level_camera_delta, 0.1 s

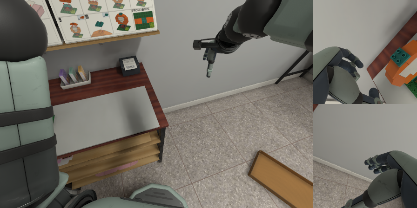R 184 294 400, 0 100 0, 14 0 99, 81, tips 13 -10 103, 18 89 104, 3 90 105, -11 90 102. L -520 377 258, 0 100 -1, 95 1 30, 29, tips 13 -11 91, 13 -68 92, 5 -37 62, -9 -34 56. Base. Camera 1398, 0 79 61, 100 0 0

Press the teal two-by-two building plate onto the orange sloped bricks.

R500500500500500500500 L526472474500500500504t500504500i500498501m501500500r500500500 B500500500
